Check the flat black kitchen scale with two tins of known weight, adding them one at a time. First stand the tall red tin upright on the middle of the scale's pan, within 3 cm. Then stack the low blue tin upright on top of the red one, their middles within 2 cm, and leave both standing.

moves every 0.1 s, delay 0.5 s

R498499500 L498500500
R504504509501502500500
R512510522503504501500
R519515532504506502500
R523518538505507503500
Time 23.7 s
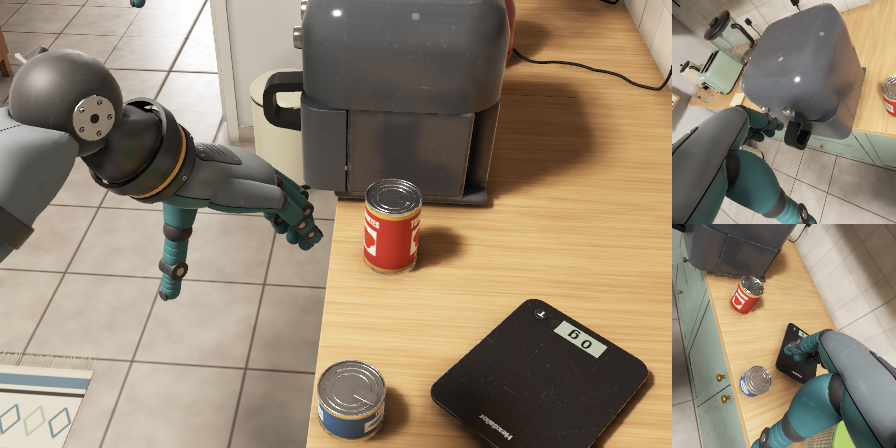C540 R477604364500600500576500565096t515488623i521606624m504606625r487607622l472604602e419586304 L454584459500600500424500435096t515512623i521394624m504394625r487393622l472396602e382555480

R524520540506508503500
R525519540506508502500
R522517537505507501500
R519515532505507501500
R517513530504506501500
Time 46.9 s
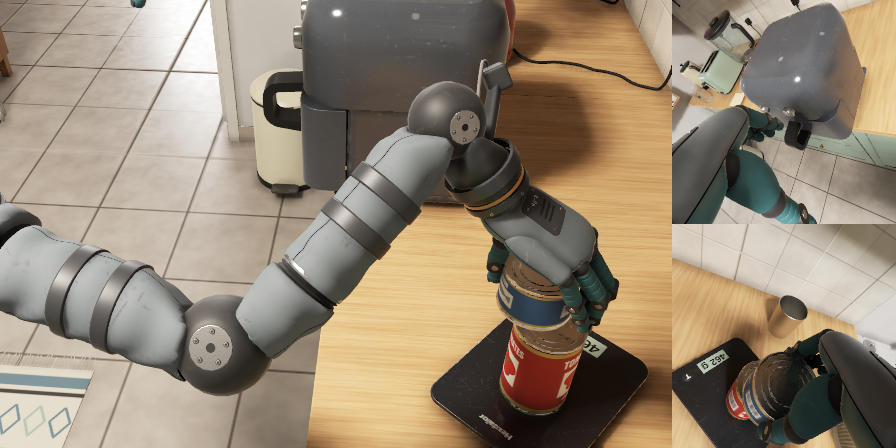C540 R553626377505599516593502462074t515504625i521596627m504592625r488594622l472595607e476612350 L454584459500600500424500435096t515512623i521394624m504394625r487393622l472396602e381555480

R498504500t500503500i500499500
Rt500499500i500501500m500501500r500501500
Rt500498500m500502500r500502500l500501499
Rt500497500i500501500m500503500r500503500l500502499
Rt500498500m500503500r500503500l500503498
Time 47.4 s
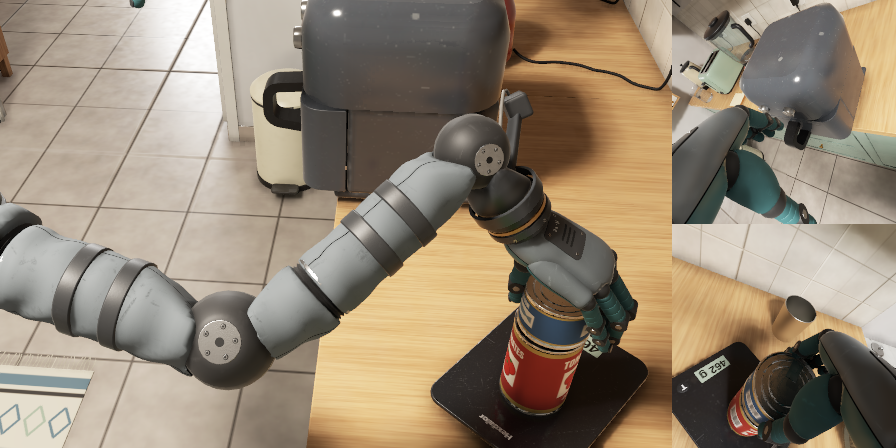C540 R556634377506599516593500462074t515504625i521596627m504592625r488594622l472595607e475615349 L454584459500600500424500435096t515512623i521394624m504394625r487393622l472396602e381555480

R498500500t500492500i500502500m500508500r500507500l500507497
Rt500489499i500505499m500509500r500507500
Ri500507498m500504500r500502500
R498499500t501491497i500506498m500505500r500504500l499505497
R498497500t500496499i500503499
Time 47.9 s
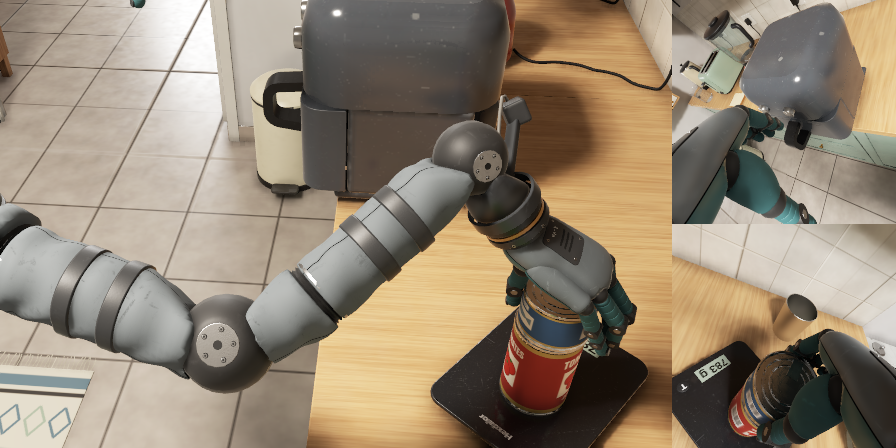C540 R556635377506599516593500462080t515501625i521598627m504594625r488597622l473594607e475615349 L454584459500600500424500435096t515512623i521394624m504394625r487393622l472396602e381555480

R497492499
R496485497
R496472495
R495461493
R493455491
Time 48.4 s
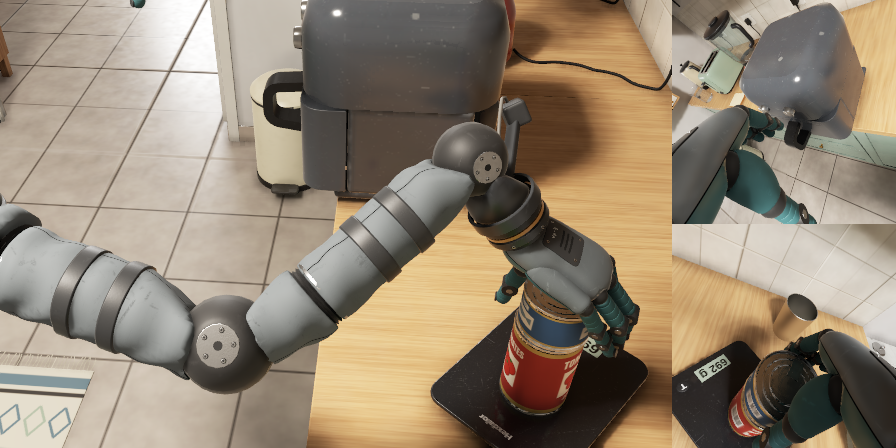C540 R556635377506599516593500462096t515488623i521605624m504604626r488605622l472601604e475615349 L454584459500600500424500435096t515512623i521394624m504394625r487393622l472396602e381555480

R493453488
R492453486
R491455485t500502501i500499501m500499500r500499500l499502499
R492461486t500504501m501500500r500497500
R493469489t500501500r500499500
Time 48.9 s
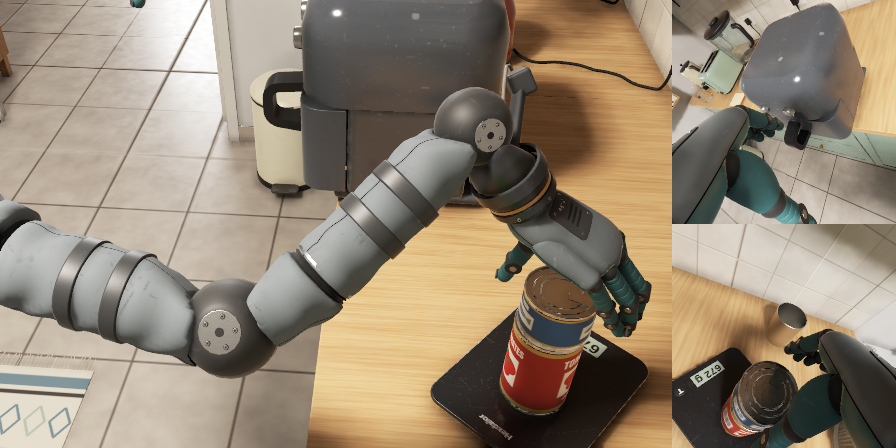C540 R555621375506599516593500462096t515488623i521606624m504606626r488607622l473601604e477608351 L454584459500600500424500435096t515512623i521394624m504394625r487393622l472396602e381555480

R495481494t500501500i500499500m500498499r500499500
Rm500498500
Ri500501500l500501499
hold
Ri500504499
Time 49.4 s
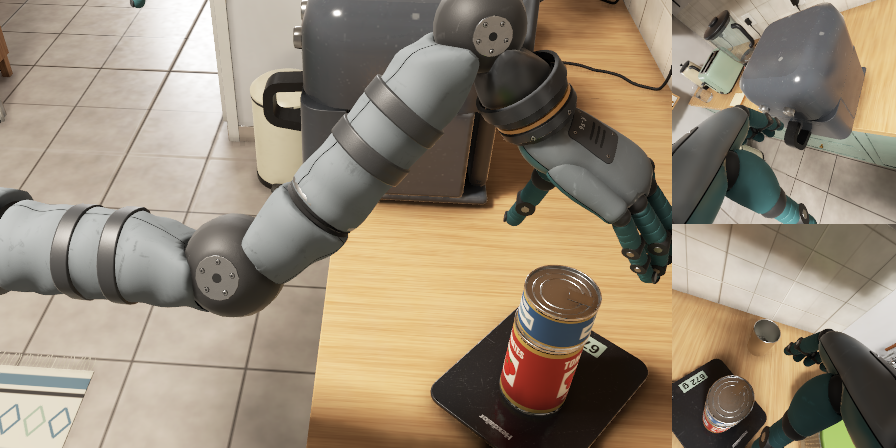C540 R551596366506599516593500462096t515490623i521603625m504605626r488604622l472601604e478594355 L454584459500600500424500435096t515512623i521394624m504394625r487393622l472396602e381555480

hold
hold
hold
hold
hold
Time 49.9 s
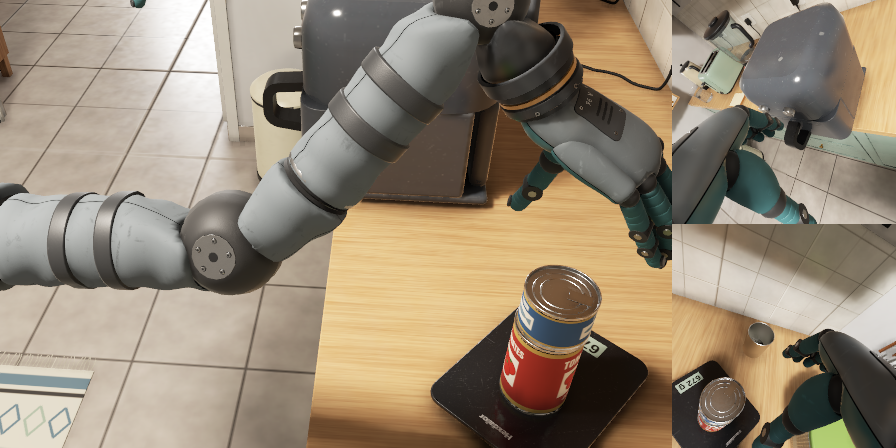C540 R551594366506599516593500462096t515490623i521601626m504603626r488604622l473599605e478592355 L454584459500600500424500435096t515512623i521394624m504394625r487393622l472396602e381555480

hold
hold
hold
hold
hold
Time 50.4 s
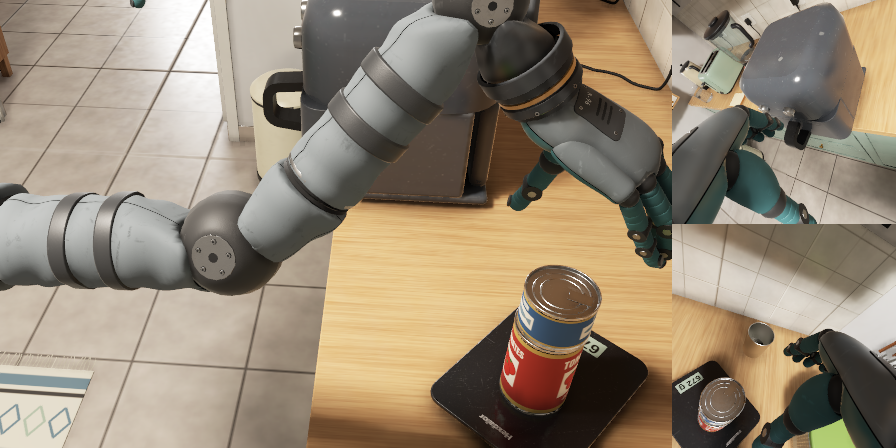C540 R551594366506599516593500462096t515490623i521603625m504603626r488604622l473599605e478592355 L454584459500600500424500435096t515512623i521394624m504394625r487393622l472396602e381555480

hold
hold
hold
hold
hold
hold
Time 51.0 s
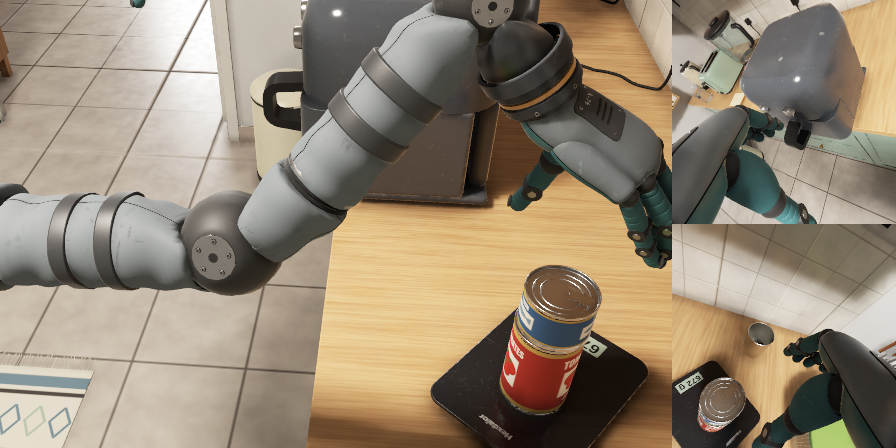C540 R551594366506599516593500462096t515490623i521603625m504603626r488604622l473599605e478592355 L454584459500600500424500435096t515512623i521394624m504394625r487393622l472396602e381555480

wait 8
Rt501500500
Rt502500500
hold
hold
Rt498499500
done
